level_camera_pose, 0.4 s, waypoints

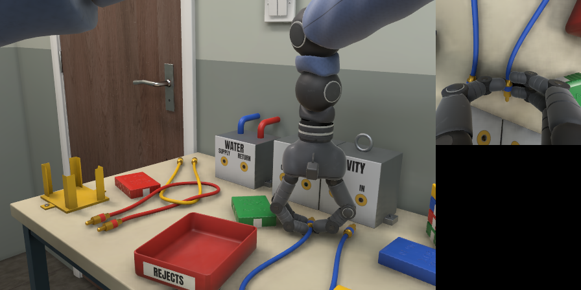R 171 360 720, 0 100 0, -95 0 31, 6, tips 0 -16 157, 15 10 159, -15 15 159. Camera 362, 0 26 97, 100 0 0
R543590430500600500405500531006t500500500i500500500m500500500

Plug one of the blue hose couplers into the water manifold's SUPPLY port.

R540576431501600500405500530000t500517490i500485493m500484493
